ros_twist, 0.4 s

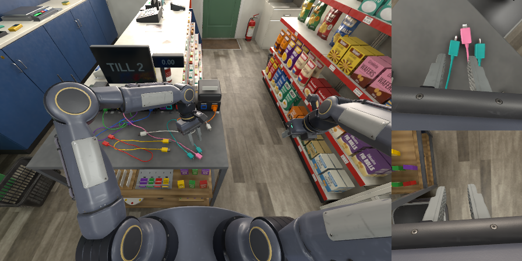R 415 -383 1010, 34 0 -94, 1 -100 0, 31. L 430 -1 951, -27 -21 -94, -62 79 0, 32. Base. Head 0 52. Camera 48 -2 1505, 62 0 -79, 0 -100 0

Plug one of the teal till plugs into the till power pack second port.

right_twist: {linear: {x: 0.000, y: 0.000, z: 0.000}, angular: {x: 0.00, y: 0.00, z: 0.00}}
right_gripper: {position: 0.031}
left_twist: {linear: {x: -0.015, y: -0.025, z: -0.001}, angular: {x: 0.00, y: 0.00, z: -0.18}}
left_gripper: {position: 0.032}
cmd_vel: {linear: {x: 0.000, y: 0.000}, angular: {z: 0.000}}
head: {pan: 0.00, tilt: 0.00}
